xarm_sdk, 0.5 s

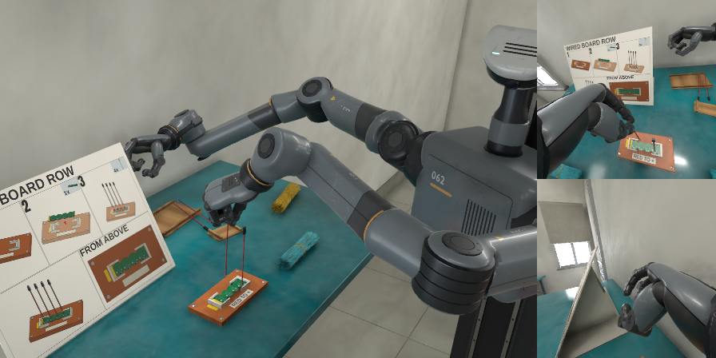R 578 -578 153, 41 70 -58, 90 -22 38, 5, tips 17 31 108, 25 62 109, 6 44 75, -13 41 67. L 504 -227 195, -21 -28 -94, -89 46 7, 0, tips 17 -39 123, 24 -53 125, 6 -45 63, -14 -43 56. Camera 935 705 764, -44 -79 -42, -89 46 5
right.set_servo_cartesian([577.7, -577.7, 152.7, 146.8, -46.3, 101.6])
right.set_gripper_position(47)
right.move_thumb(17.3, 30.9, 107.6)
right.move_index(25.3, 61.5, 109.0)
right.move_middle(5.6, 43.9, 74.9)
right.move_ring(-13.1, 40.5, 66.6)
left.set_servo_cartesian([503.6, -226.9, 194.6, 176.0, -19.9, -116.1])
left.set_gripper_position(0)
left.move_thumb(16.7, -38.6, 123.3)
left.move_index(24.0, -52.8, 125.1)
left.move_middle(5.6, -45.3, 63.2)
left.move_ring(-13.6, -43.0, 56.2)

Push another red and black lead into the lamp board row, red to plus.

right.set_servo_cartesian([542.2, -595.9, 114.8, 168.1, -33.4, 88.9])
right.move_thumb(17.3, 31.0, 107.7)
right.move_index(25.2, 61.7, 109.0)
right.move_middle(5.6, 43.9, 75.2)
right.move_ring(-13.2, 40.7, 66.5)
left.set_servo_cartesian([484.2, -226.4, 173.7, 173.1, -16.8, -117.1])
left.move_thumb(19.9, -47.9, 120.3)
left.move_index(23.0, -43.8, 121.1)
left.move_middle(5.6, -45.4, 63.2)
left.move_ring(-13.5, -43.0, 56.2)
